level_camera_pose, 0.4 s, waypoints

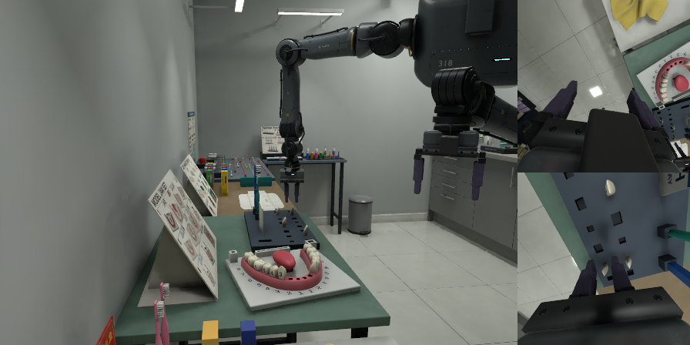R 132 364 1373, 0 100 1, -100 0 4, 29. L 385 168 695, 0 100 0, -86 0 51, 94. Base. Camera 467, 0 18 98, 100 1 0
R533591593500600501400500504029 L596542424500600500414500551094 B500500500

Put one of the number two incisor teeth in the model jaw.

R535596605500600501400500490029
